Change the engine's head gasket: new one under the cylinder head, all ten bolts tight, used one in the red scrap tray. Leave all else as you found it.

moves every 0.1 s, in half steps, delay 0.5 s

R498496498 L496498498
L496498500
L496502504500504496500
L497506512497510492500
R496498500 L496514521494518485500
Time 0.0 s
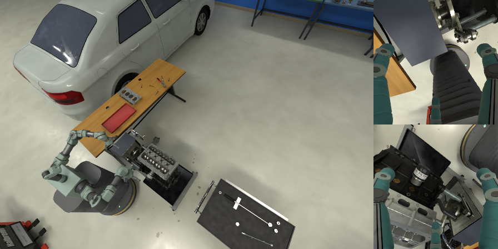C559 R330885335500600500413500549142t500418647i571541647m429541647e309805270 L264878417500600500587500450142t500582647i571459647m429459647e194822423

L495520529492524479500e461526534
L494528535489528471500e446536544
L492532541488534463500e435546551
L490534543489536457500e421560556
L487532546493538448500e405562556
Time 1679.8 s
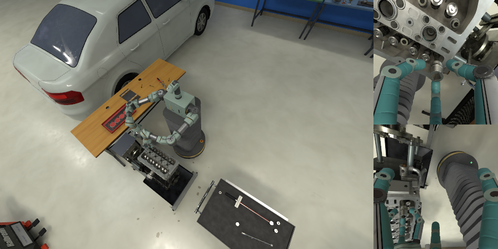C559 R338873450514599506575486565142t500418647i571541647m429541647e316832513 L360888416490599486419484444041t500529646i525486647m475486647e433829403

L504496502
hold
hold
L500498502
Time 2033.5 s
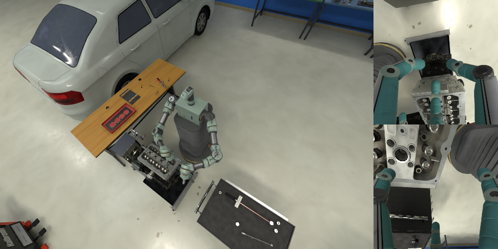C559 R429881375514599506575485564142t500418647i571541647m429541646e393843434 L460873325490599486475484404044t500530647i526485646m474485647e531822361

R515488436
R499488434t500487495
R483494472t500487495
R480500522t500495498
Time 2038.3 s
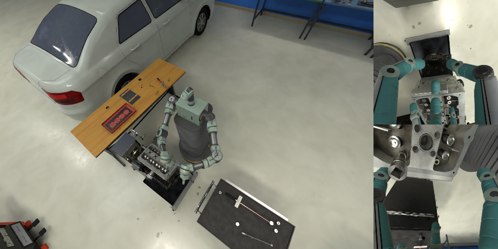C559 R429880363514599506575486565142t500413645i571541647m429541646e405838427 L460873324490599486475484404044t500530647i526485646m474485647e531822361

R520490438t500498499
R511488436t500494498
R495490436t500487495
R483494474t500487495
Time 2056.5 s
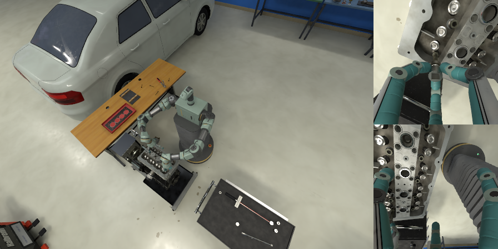C559 R383871407514599506575485565142t500418646i571541647m429541646e355833468 L415885352490598486462509592018t500517646i515491646m485491645e489807368

L502496502498522498500
L502496502493562493500e496516498
L504496502491600487500
L504496502488620483500t500492496i490505495m510506495
L504498500486624481500t500493497i491505496m509506496
L502498500486624481500t500492496i490506495m510506495
L502498502486626483500t500490496i488506494m512507494
L502496502486626483500t500489495i487507493m513507493
L504496502486626483500i488507493
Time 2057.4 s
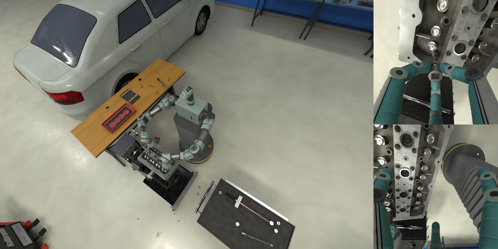C559 R384871407514599506575485565142t500418646i571541647m429541646e355833468 L415885352489598486490513599018t500516646i515491646m485491645e490808368

L502496502486624481500t500490495
L502496502486624481500
L502498502486624481500
L502496502488626483500
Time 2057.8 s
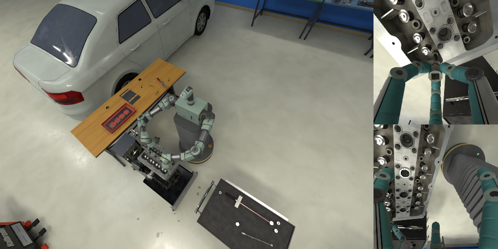C559 R383871407514599506575485565142t500418646i571541647m429541646e355833468 L415885352490599486560517578018t500517646i515491646m485492646e491813367

L504498502488626483500
L502496502486626483500
L502498502486624483500
L502496504488596485500
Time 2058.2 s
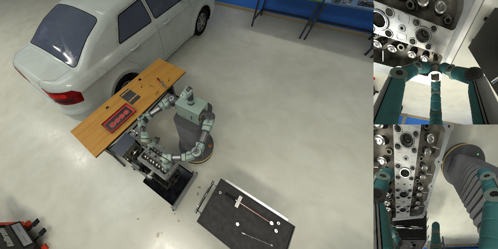C559 R384871406514599506575485565142t500418646i571541647m429541646e355833468 L415885352490598486598512514018t500516646i515491646m485491646e491817366

L502496502495548492500
L502496504498508498500
Lt500494497i493504496m509505495
hold
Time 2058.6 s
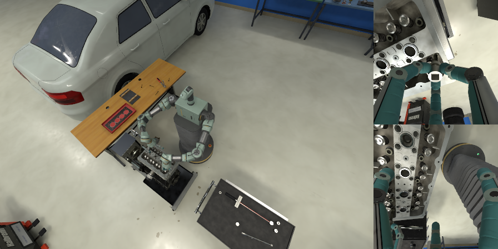C559 R384871406514599506575485565142t500418646i571541647m429541646e355833468 L415885352489598486582501443018t500516646i515491646m485491646e492822366

hold
hold
L504496502495544494500
L504496502491588487500
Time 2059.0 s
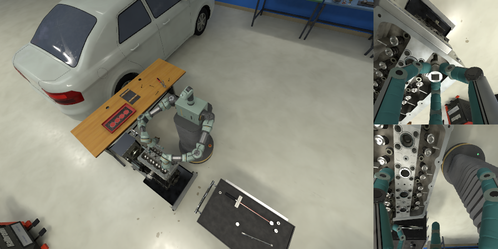C559 R383871406514599506575485565142t500418646i571541647m429541646e355833468 L415885352490598486553494416018t500516646i515491645m485491646e492824366

L504496502488626483500
L502498502488626481500t500493497i492505497m511506495
L502498502491590487500t500492497i491506496m512506494
Lt500491496i490507495m514507493
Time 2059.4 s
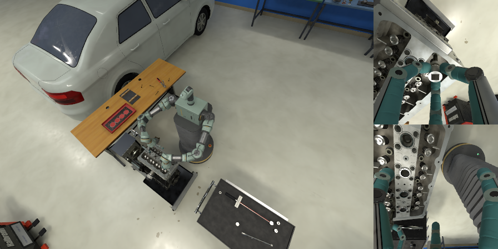C559 R383871406514599506575485565142t500418646i571541647m429541646e355833468 L415885352490598486555493417019t500516646i515491645m485491645e492824366

L504496504498514498500i493507496m514504494
Li492509495m515504493
Lt500490495i491509494m516503492
R498496504 L504496502500498502500t500487494i488511493m519504491
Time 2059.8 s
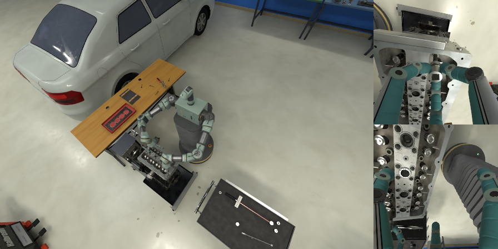C559 R383871407514599506575485565142t500418646i571541647m429541646e355833468 L415885352490598486498486401019t500516646i514491645m484492646e492827367

R470496523 L504496502500490502500t500483491i483514488m524507486
R438496545e473492549 L504496502502482504500t500482490i482515487m525508485
R414496563e463490572 L504496504502482502500e492490501
R412496565 L504494504t499483491m524508486
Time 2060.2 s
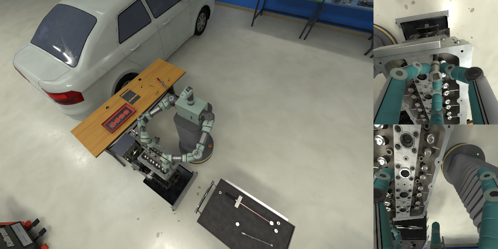C559 R383871407514599506575485565142t500418646i571541647m429541646e355833468 L415885352490598486477484404018t500516646i514490645m484494645e492828367

R439496547 L506486503i481514487
R470496523 L509476505
L511460507
L511446509
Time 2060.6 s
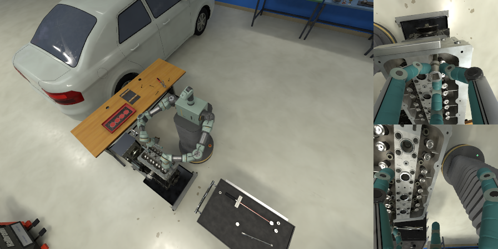C559 R379871409514599506575485564142t500418646i571541647m429541646e353832472 L415885352490598486481484403017t500516646i514490645m484493645e492827367

L509436509t499489494i486511491m517504491
L501438514t499488494i485511491
L473456531500506500500t499486493i481512489m519507490
L439476551498512498500t500483491i476513485m520510487
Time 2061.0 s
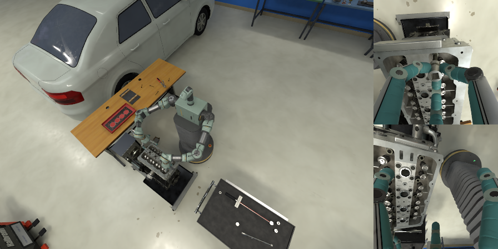C559 R366871418515599506575485565142t500418646i571541647m429541646e348831482 L415883352490598486485484402017t500516646i515491645m485493645e492825366

L413492567498518498500t500482490i474513484m521512486
L409496568498516498500
L437500549498512498500i474513484m520512486
L470504525
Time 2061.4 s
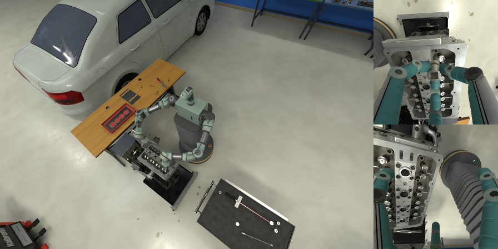C559 R367871418514599506575485565142t500418646i571541647m429541646e348831482 L416873354490598486486485402018t500515645i518492646m488490645e492818366

Lt500484491i474512484m520512487
L506500499500500502500
hold
hold
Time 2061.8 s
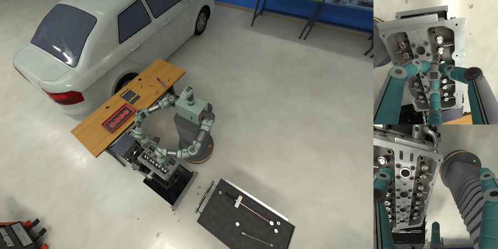C559 R367871418514599506575485565142t500418646i571541647m429541646e348831482 L404872363490598486477484404017t500515645i517492646m488491644e480817371

hold
hold
hold
hold
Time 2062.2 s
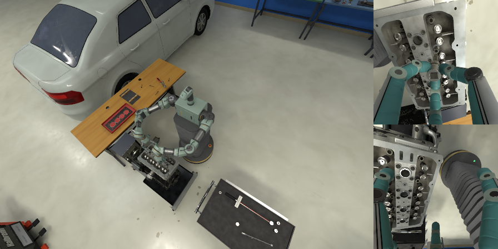C559 R367871418514599506575485565142t500418646i571541647m429541646e348831482 L399873366490598486475483405017t500515645i517491646m487492644e476818374

R506496499
hold
hold
hold
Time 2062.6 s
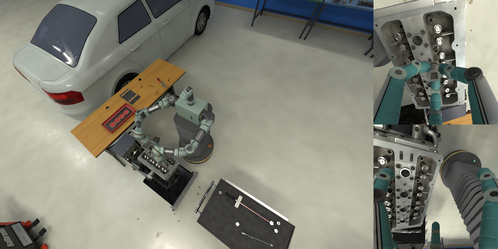C559 R367871418514599506575485565142t500418646i571541647m429541646e348831482 L399873366490598486475484405017t500515645i516491646m487492645e476818374

L500502500500500496500
L498508496499500492500
L496514496497500490500m521509487
L496516496497498490500
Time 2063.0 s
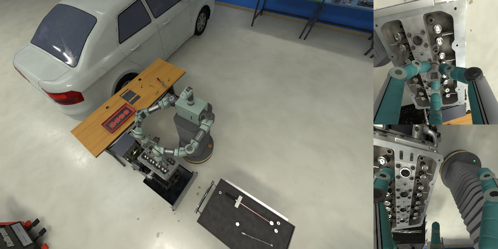C559 R367871418514599506575485565142t500418646i571541647m429541646e348831482 L399873366490598486475484405017t500515645i516491646m487492645e476818374

L498514498
R504496502 L500512498
hold
L504502500
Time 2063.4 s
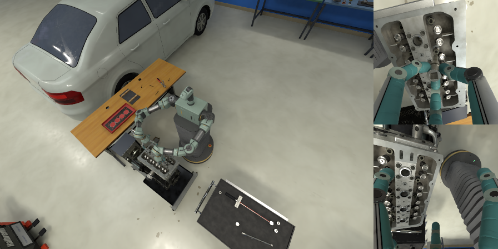C559 R367871418514599506575485565142t500418646i571541647m429541646e348831482 L399874365493599485474484405017t500515645i516491646m487492645e474818376

Lt501484491i474513483
hold
hold
L504496500502502500500
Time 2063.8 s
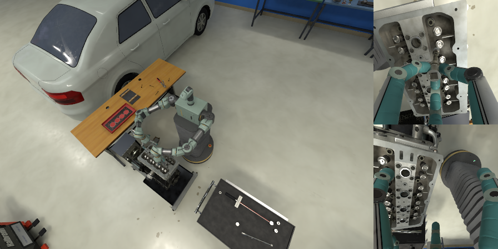C559 R367871418514599506575485565142t500418646i571541647m429541646e348831482 L398877365496599484475484405017t500515645i517491646m487491645e471819377

L504498500
L504500500
L502502502502500500500
L502502502500502500500
L502500502500506500500
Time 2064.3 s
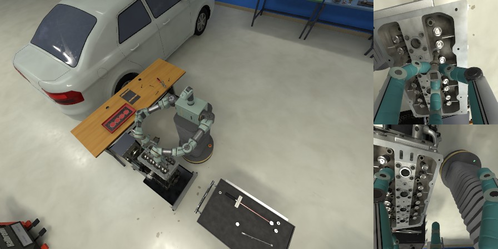C559 R367871418514599506575485565142t500418646i571541647m429541646e348831482 L398877365496599484475484405017t500515645i516490646m487491645e471820377

L504500502498510500500t501484491i473514482m522510486
L504500502498514498500
L504500502498520496500
L504498502498528496500
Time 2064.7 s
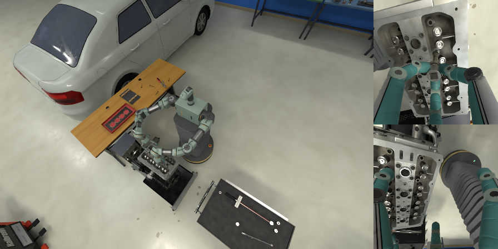C559 R367871418514599506575485565142t500418646i571541647m429541646e348831482 L398878365496599486474485405017t500515645i516490646m487491645e471820378

L504496502498532496500t501484492
L504496504498534496500
L502496502496534496500t501484492i473513482m521510487
L502498502495534494500t501485491i474513483
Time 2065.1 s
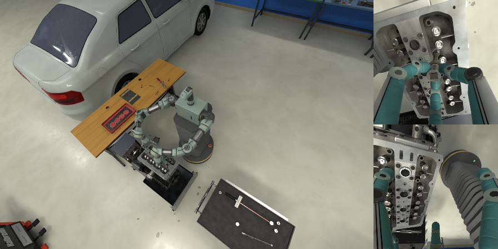C559 R367871418514599506575485565142t500418646i571541647m429541646e348831482 L398879364496599485468484407017t500515645i516491646m487492645e471821377

L504498502495534494500t501485492i475512484m521509488
L504498504497534494500t501486492m520509488
L504496504498532496500t501486492i474513483
L504498502498530496500t501486493i475514483m521508488
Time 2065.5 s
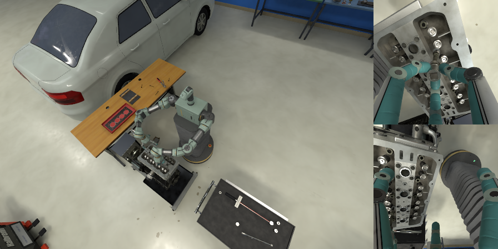C559 R367871418514599506575485565142t500418646i571541647m429541646e348831482 L398879365496599484450484415017t500515645i516491646m487492645e471822377

L504500502496524498500t501486493i475515483m521507488
L504500502498520498500t501486493
Lt501486493
Lt501486493i477514484m521506488
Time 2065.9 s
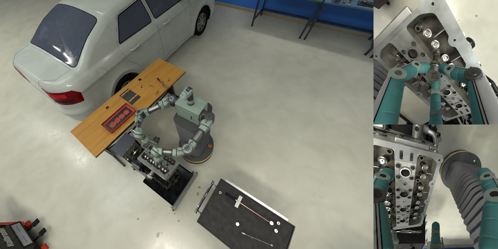C559 R367871418514599506575485565142t500418646i571541647m429541646e348831482 L398879365496598483432485429017t500514645i515489646m486492645e471823377

Lt501487493i477514485
hold
hold
L504500502498502500500t501493497i488508494m511503495
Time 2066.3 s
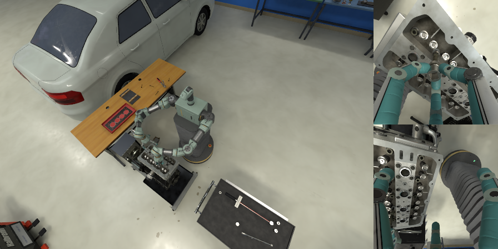C559 R367871418514599506575485565142t500418646i571541647m429541646e348831482 L398879365495598482423485438017t500514645i515489646m486493645e472825377

L504502500498504500500t500499500i499500500m501500500
Lt500502500i501499500m499499500
L504500500500502500500t500503500i502499500m498499500
Lt500504499i503499499m497498499
Lt500509500i507497500m493496500
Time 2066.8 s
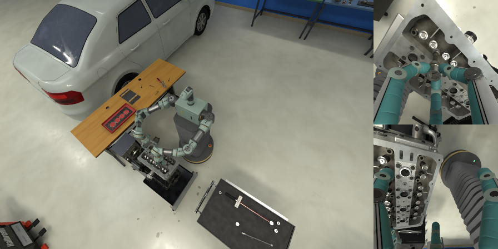C559 R367871418514599506575485565142t500418646i571541647m429541646e348831482 L398879365495598482423485439017t500515645i516489646m486492645e472825377

L502496502t500511501i508497500m490493501
L502492504t500509501m492495501
L507468507m496497501
R508498497 L515444505500498500500t500502500
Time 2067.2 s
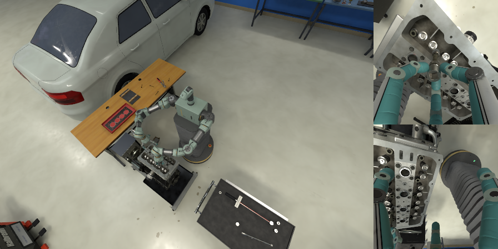C559 R367871418514599506575485565142t500418646i571541647m429541646e348831482 L398880365495598482422485440022t500517646i518488646m484491645e472825377

R534500478 L545446483502486504500t500501500
R566504455 L576468460505472506500
R590506436 L602490439505462510500
R599508427 L610498432507458509500
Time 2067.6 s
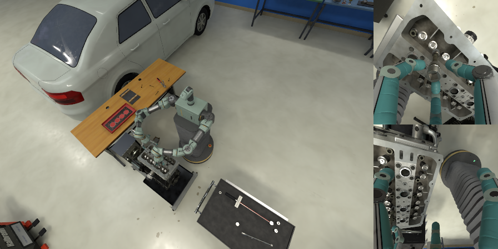C559 R367871418514599506575485565142t500418646i571541647m429541646e348831482 L397880365495598482422485440042t500528646i525485646m475486646e472825377

R597508430 L610498432507458511500
R596508434e554514416 L606498435507458509500
R592508436e560516415 L604498437505458510500
R594508434 L604498437505458510500
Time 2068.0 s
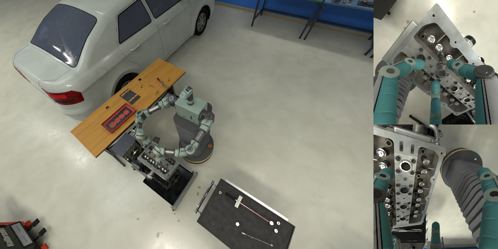C559 R373872414515599506575485565142t500418646i571541647m429541646e350831478 L405873361494598482428484432044t500530646i526485646m474485646e477820373

R593508432 L606498435505458510500
R592508434 L602498435507462509500
R575510446 L572498454505472508500
R555516464 L538498480
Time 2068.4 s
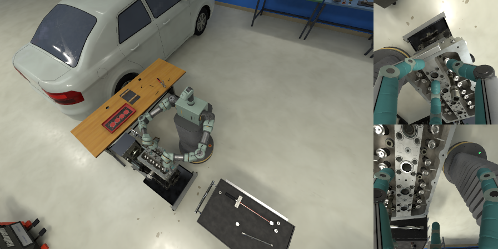C559 R390874401514599506575485565142t500418646i571541647m429541646e357832464 L424873349492598485448483416044t500530646i526485646m474485646e496820365

R539516490
R535510506
R530500497
R525494473 L498496504
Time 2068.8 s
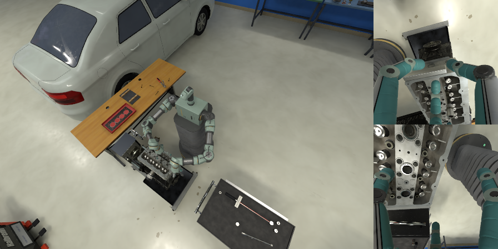C559 R405876389514599506575485564142t500418646i571541647m429541646e368833450 L441873338490598486471484406044t500530646i526485646m474485646e514821361

R523492453
R523492449
R523492449e558500460
R514490446t500495498
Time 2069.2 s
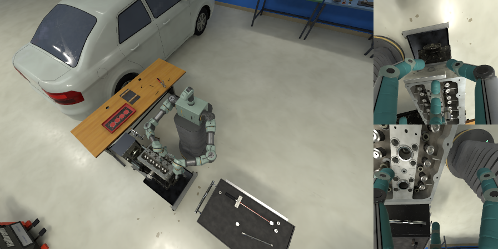C559 R413878386514599506575485565142t500418646i571541647m429541646e374835444 L444873336489598486475484405044t500530646i526485646m474485646e519821361

R493490448t500495498
R474488459
R465490494t500500501
R471496529t500501501
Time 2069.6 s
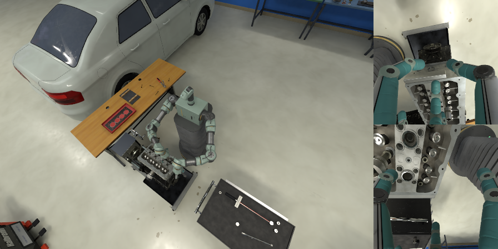C559 R417878379515599506575485564142t500422648i571541647m429541646e380834439 L444873336489598486475484405044t500530646i526485646m474485646e519821361

R477502553
R480504558
R480504558
R484504560
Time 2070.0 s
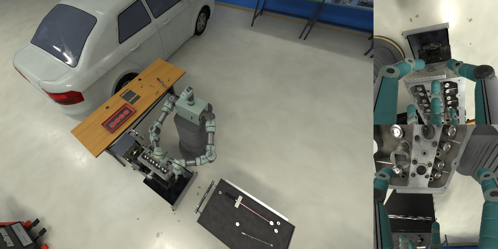C559 R416876369514599506575485564142t500417646i571541647m429541646e389832433 L444873336489598486475484405044t500530646i526485646m474485646e519821361

R506506560t500508503
R527506549t500507502
R534504517t500502500
R528498479t500499500
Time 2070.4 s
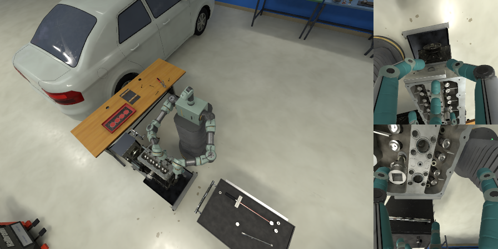C559 R412877376514599505575486565142t500412644i571541647m429541646e382833438 L444873336489598486475484405044t500530646i526485646m474485646e519821361

R521494454
R519492448
R521492450t500498499
R515490448t500494497
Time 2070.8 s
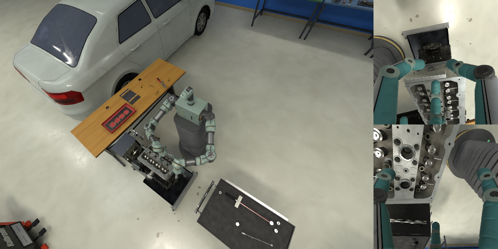C559 R414878386514599505575486565142t500420647i571541647m429541646e375835444 L444873336489598486475484405044t500530646i526485646m474485646e519821361

R495488448t500493497
R474488459
R467492491t500499500
R471496527t500501501
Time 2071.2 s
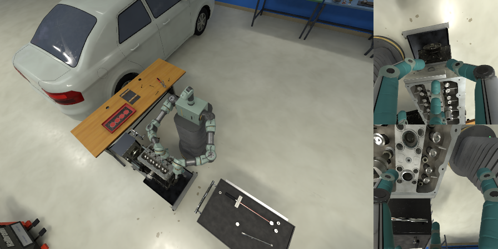C559 R417878379515599506575485564142t500424649i571541647m429541646e380834439 L444873336489598486475484405044t500530646i526485646m474485646e519821361

R477500553e455520531
R480502558
R480504558
R482504558t500506502
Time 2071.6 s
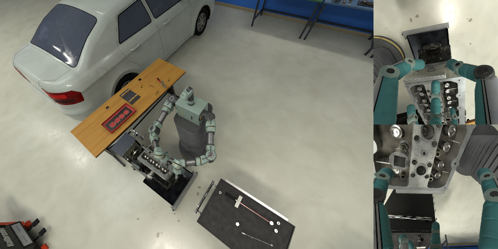C559 R416877369515599507575485564142t500417646i571541647m429541646e389832433 L444873336489598486475484405044t500530646i526485646m474485646e519821361

R506506560t500509503
R528506553t500507502
R530506537t500501500
Rt500499500
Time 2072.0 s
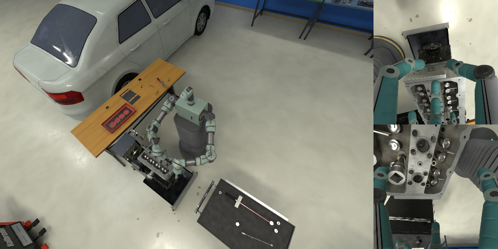C559 R412877376514599505575486565142t500411644i571541647m429541646e382834438 L444873336489598486475484405044t500530646i526485646m474485646e519821361

Rt500498500
hold
hold
hold
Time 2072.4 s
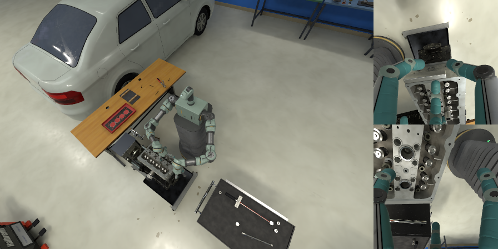C559 R413878386514599505575486565142t500420647i571541647m429541646e374836445 L444873336489598486475484405044t500530646i526485646m474485646e519821361

hold
L498496504
R498496504 L498496504
hold
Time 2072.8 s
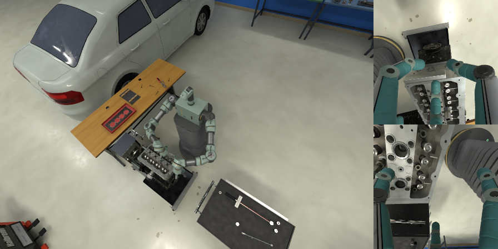C559 R414879387514599506575485564142t500418647i571541647m429541646e374836445 L444873336489598486475484405044t500530646i526485646m474485646e519821361

L498496504
hold
hold
R502494478
R503490451
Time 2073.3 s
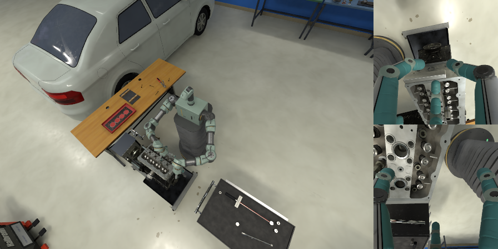C559 R414879387514599506575485565142t500418647i571541647m429541646e374836445 L443873336489598486475484405044t500530646i526485646m474485646e518821361

R511488434
R515490436
R513488434
R497490436t500489495
R484496478t500488495
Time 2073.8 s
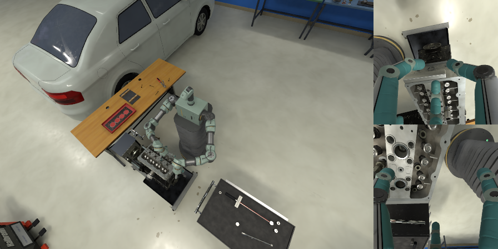C559 R414879386514599506575485564142t500418647i571541647m429541646e374836444 L443873336489598486475484405044t500530646i526485646m474485646e518821361

R481500530t500497498
R475502567t500501501
R473502573e442522544
R488506574e452524541
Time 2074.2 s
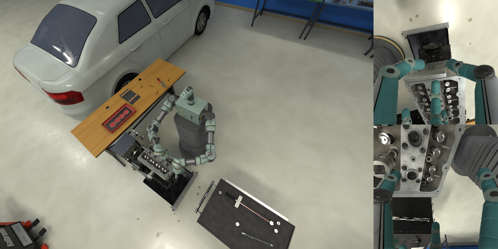C559 R416877375515599506575485564142t500426650i571541647m429541646e384833436 L443873337489598486475483405044t500530646i526485646m474485646e518821361

R507508568t500510504
R521502524t500509503
R519496474t500502501
R520492440t500499500
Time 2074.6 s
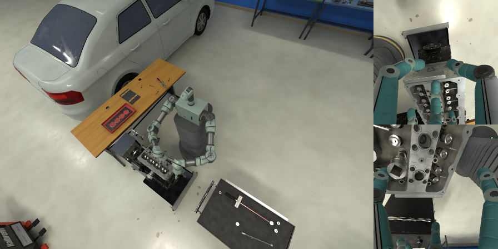C559 R413877375514599506575486565142t500414645i571541647m429541646e382833438 L443873336489598486475484405044t500530646i526485646m474485646e518821360

R521490435
R513488434t500492497
R495490436t500486495
R480496478t500486495
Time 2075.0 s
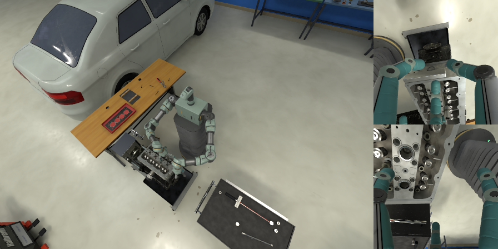C559 R412878385514599505575486565142t500419647i571541647m429541646e375836444 L443873337489598486475484405044t500530646i526485646m474485646e518821361

R479500530t500496498
R475502567t500501500
R475502573t500503501
R489504571t500506503
